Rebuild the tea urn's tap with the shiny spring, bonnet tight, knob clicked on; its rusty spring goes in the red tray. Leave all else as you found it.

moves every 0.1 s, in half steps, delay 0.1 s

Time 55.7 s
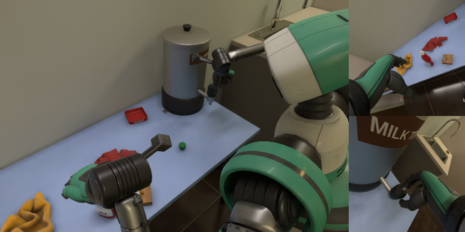C540 R552653480500600500538500592039t514520624i524574625m506574625r490540566l479539559e624591475 L469616321499600499578500437096t515512623i521394624m504394625r487393622l472396602e516629255

R459500486t501500500
R448498509
R447500521i500493500e454488498
R461500528i500491499
R486500533t500499500i500494499m500493499
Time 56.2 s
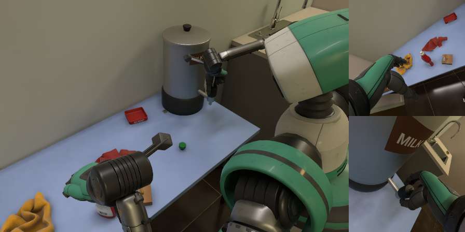C540 R542653483500600500539499592041t515520624i524574625m506579626r490540566l479539559e614589475 L469615321499600499578500437096t515512623i521394624m504394625r487393622l472396602e517628255

R517502527i500499500m500493499
R541498514i500501501m500498500
R538498494m500501500
R519500479i500501500
R503500478t495509499m500501500
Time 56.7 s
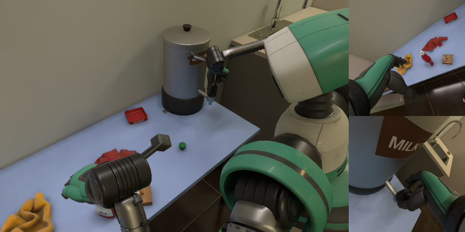C540 R547653484500600500538500592045t518513625i524574626m506574625r490540566l479539559e620590475 L469616321499600499578500437096t515512623i521394624m504394625r487393622l472396602e517628255

Rt496509499
hold
R500500500t498504500
hold
R502500502t499504500
R505500512
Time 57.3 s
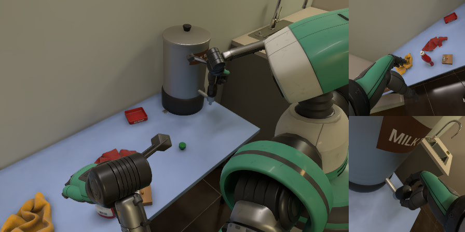C540 R546653482500600500538500592039t514520625i524574625m506574625r490540566l479539559e619590475 L469616321499600499578500437096t515512623i521394624m504394625r487393622l472396602e517628255

R511498517t500503499
R526498507
R538500490t501508499
R525500475t501510499
R500500468t501508499
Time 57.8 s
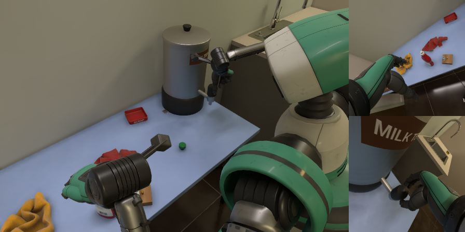C540 R552653482500600500539500592038t514521624i524574625m506574625r490540566l479539559e624591475 L469616321499600499578500437096t515512623i521394624m504394625r487393622l472396602e517628255

R469498478t501500500
R454500496t500497500
R447500515t500496501
R451500525i500491499
R471500529498498502500i500492499e484492499
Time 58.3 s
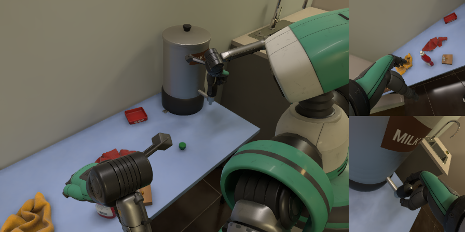C540 R543653482501600501539499592042t514520624i524575625m506580626r490540566l479539559e615590475 L469616321499600499578500437096t515512623i521394624m504394625r487393622l472396602e517628255

R500500532i500497500m501493499
R529498521i500501500m500495499
R548498504m500499500
R553500483m500501500
R549500473t495506499
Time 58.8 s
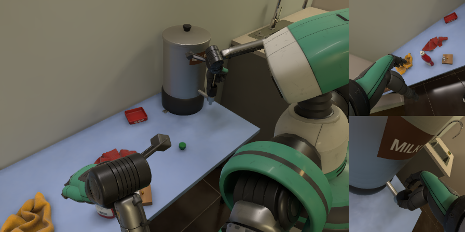C540 R548653484499600500538500592047t518511625i524574625m506573625r490540566l479539559e621590475 L469616321499600499578500437096t515512623i521394624m504394625r487393622l472396602e517628255

R526500469t496510498
R498500468t499507499
R469500478t500501500
R456500496
R471500514
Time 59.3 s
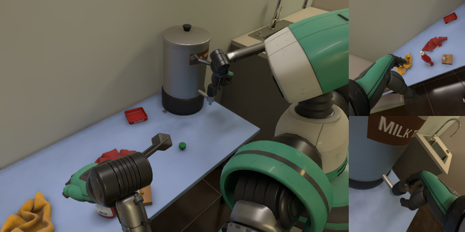C540 R547653479500600500539500592042t514521624i524581625m506575625r490540566l479539559e619590475 L469616321499600499578500437096t515512623i521394624m504394625r487393622l472396602e517628255

R493502522t501499500i500492500
R505502516i499492500m500497500
R504500508m500498500
Ri500499500
hold
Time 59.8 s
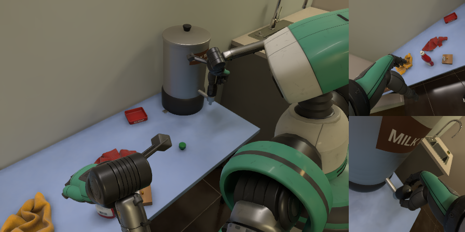C540 R546653482500600500538500592040t515519624i524573626m506574625r490540566l479539559e619590475 L469616321499600499578500437096t515512623i521394624m504394625r487393622l472396602e517628255

hold
R500494500t500499500i500499500m500495500
R500492500t500505499i500497499m500498499
R500492500t501511499i499494499m500496499r500500497l500500498
hold
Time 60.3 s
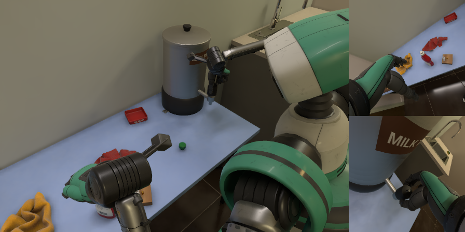C540 R546652482500600500538500592037t515519624i524572625m506572625r490540565l479539559e619590475 L469616321499600499578500437096t515512623i521394624m504394625r487393622l472396602e517628255

Rr500500497l501500497
Rt501510498i500494499m500496499r500500497
Rr500500497l501501498
Rr500500497l500500498
hold
R500498500500492500500i499494499r500501497l500500498
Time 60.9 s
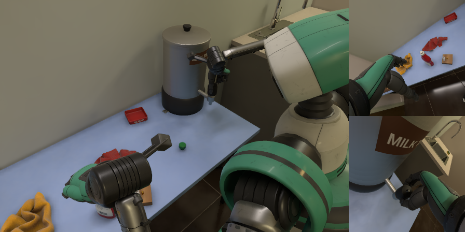C540 R546652482500600500538500592036t515520624i524572625m506572625r490540560l479539555e619590475 L469616321499600499578500437096t515512623i521394624m504394625r487393622l472396602e517628255

R500494500500480500500
R502492502500458500500
R500494502500432500500r499501498l500501498
R500498502500414500500e584512490
R500500500502408500500t501512498m500495499
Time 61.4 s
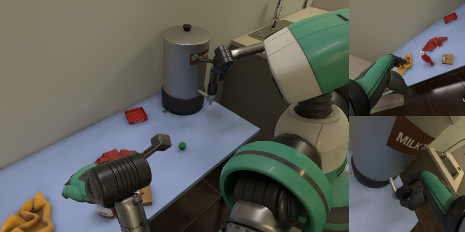C540 R546651483500600499496501600036t515520624i524572625m506572625r490541557l478541552e631591474 L469616321499600499578500437096t515512623i521394624m504394625r487393622l472396602e517629255

R500498500502426500500t501513498i499493499r500502499l500501499
R500498500502460502500t501514497m500494498
R500498500500486502500t501515497i499491498m500493498
hold
hold
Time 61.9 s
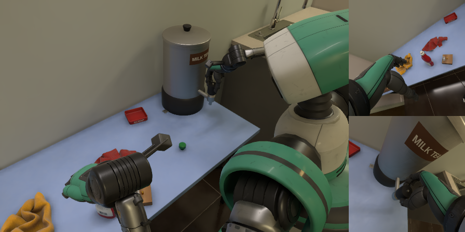C540 R546651483500600500463500593036t515521624i524571625m507571625r490543556l478542551e641595472 L469616321499600499578500437096t515512623i521394624m504394625r487393622l472396602e516629255

R500484500
R500468500
R500440500
R500422498
R500422496
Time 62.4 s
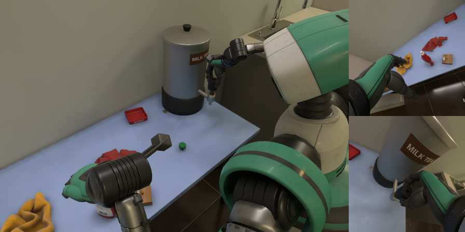C540 R546641483500600500463500593035t515521624i524571625m507571625r490543556l478542551e641593471 L469616321499600499578500437096t515512623i521394624m504394625r487393622l472396602e516629255

R497440490
R491474478500494498500e490482501
R480504463500486500500e486488503
R465530446500478500500e474492507
R453544436498472500500e462494510
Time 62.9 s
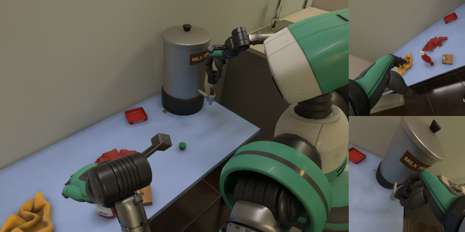C540 R542636476500600500456500590035t515521624i524571625m507571625r490543556l478542551e638589472 L469616321499600499578500437096t515512623i521394624m504394625r487393622l472396602e517628255

R437548449500470500500e451490513
R430550470500472500500
R435558489500474500500t503515497
R448572499500474500500
R464590502500472502500
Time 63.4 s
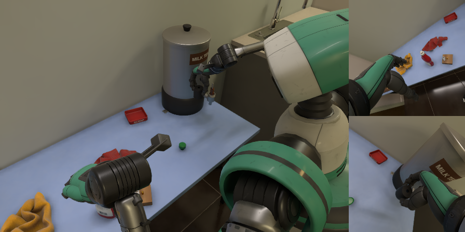C540 R527650468501600500435501576035t516521624i524571625m507571625r490543556l478542551e625589474 L469616321499600499578500437096t515512623i521394624m504394625r487393622l472396602e517628255

R476604503500470502500
R486612503500472502500
R492614502500474502500e488534505
R496610502500478502500e484534503
R500600502500480502500e488530503
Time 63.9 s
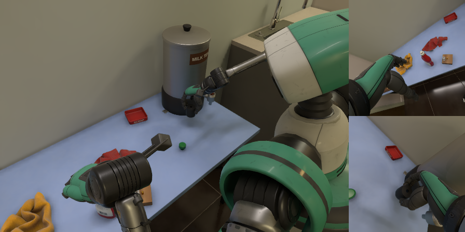C540 R523677468501600500419500559035t516520624i524571625m507571625r490543556l478542551e620598476 L469616321499600499578500437096t515512623i521394624m504394625r487393622l472396602e517629255

R502576502500484502500
R502550502500490500500
R500522502500494500500
hold
hold
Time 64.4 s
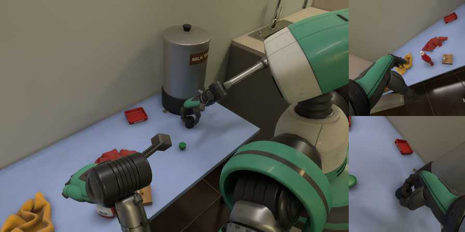C540 R523689468500600500414500552035t516520624i524571625m507571625r490543556l478542551e618602476 L469616321499600499578500437096t515512623i521394624m504394625r487393622l472396602e517629255

R502500500
Rt500515497m499494498
R500502500
R500504500
R500508500
R500508500
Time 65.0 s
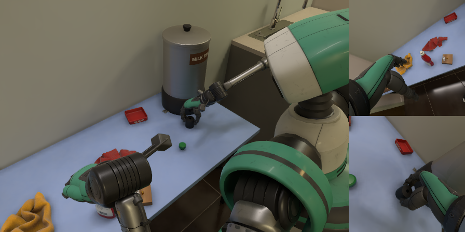C540 R523690468500600500415500552035t515521624i524571625m506571625r490543556l478542551e618602476 L469616321499600499578500437096t515512623i521394624m504394625r487393622l472396602e517628255

R500508500
R500510498
R500498500
hold
hold
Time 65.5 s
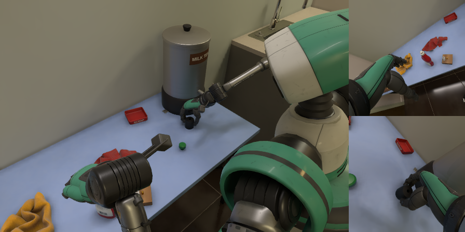C540 R523690468500600500415500552035t514521624i524571625m506571625r490543556l478542551e618603476 L469616321499600499578500437096t515512623i521394624m504394625r487393622l472396602e517629255

hold
hold
hold
R500500500500502500500t502510498i499495499m500496499
Rt500502500i500499500m500499500
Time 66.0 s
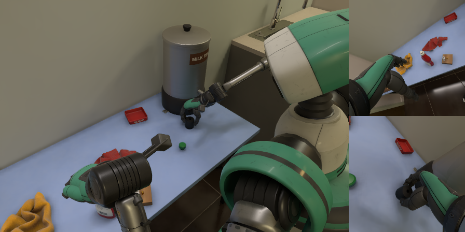C540 R523690468500600500415500552035t514521624i524571625m506571625r490543556l478542551e618603476 L469616321499600499578500437096t515512623i521394624m504394625r487393622l472396602e517629255

R500500498500502500500t500499500i500501500m500501500
Rt500499500i500501500m500501500
Rt500498500i500502500m500502500
R502498500t500498500i500503500m500503500
R502488500t500496500i500504500m500504500
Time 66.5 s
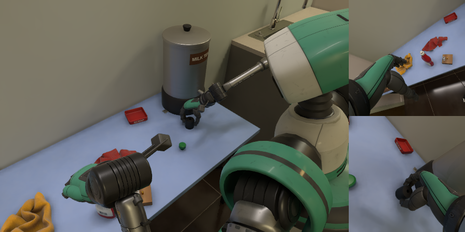C540 R523690468500600500415500553040t514518624i524574625m506573625r490543556l478542551e618603476 L469616321499600499578500437096t515512623i521394624m504394625r487393622l472396602e517629255

R500472500500502500500t500497500r500499502l500499501
R500446500500506500500m500502500r500497503l500499503
R502424502500512500500t501500500i499501500m500502500r500498506
R508406504500514500500r500499504l501498506
R514398507500516500500l501500503
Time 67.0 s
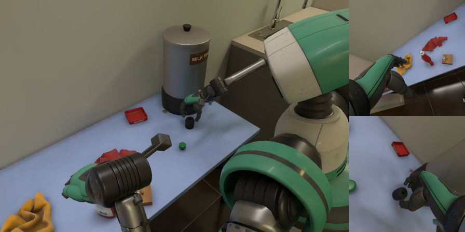C540 R524679469500600500418500558047t514515624i524577625m506578625r490540560l478540554e622598475 L469616321499600499578500437096t515512623i521394624m504394625r487393622l472396602e517628255

R523398513500518500500r500500502l500500503e534466492
R533400520500522500500r500500502l500500502
R545408528500526500500l501499503
R558420533500528498500r500500502l501499502
R566430539500528498500r500500502
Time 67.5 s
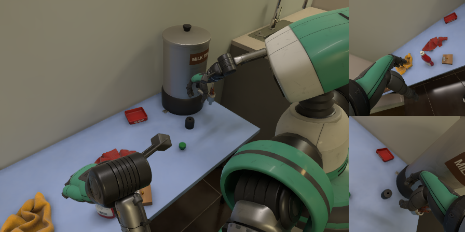C540 R532654473499600500430500572047t515515624i523577625m506578625r490541563l479539559e634593473 L469616321499600499578500437096t515512623i521394624m504394625r487393622l472396602e517628255

R568440543500526498500r500500502
R558456535500520498500
R543472526500514498500
R525502515500508500500
R512530509
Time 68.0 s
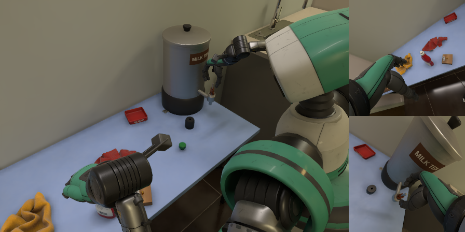C540 R545643482500600500444500583047t515515624i523577625m506578625r490541566l479539559e645595470 L469616321499600499578500437096t515512623i521394624m504394625r487393622l472396602e517628255

R504552504
R500554502
R500542500
R500528500
R500512500
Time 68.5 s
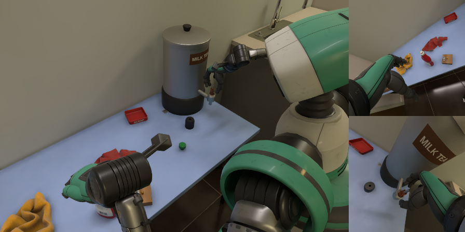C540 R546653482500600500445500583047t515515624i523577625m506578625r490541566l479539559e645597470 L469616321499600499578500437096t515512623i521394624m504394625r487393622l472396602e517628255

hold
hold
Rt500503500i500497500m500497500
R500498498500498500500t500505500i500495500m500495500
hold
Rt500504500i500495500m500495500
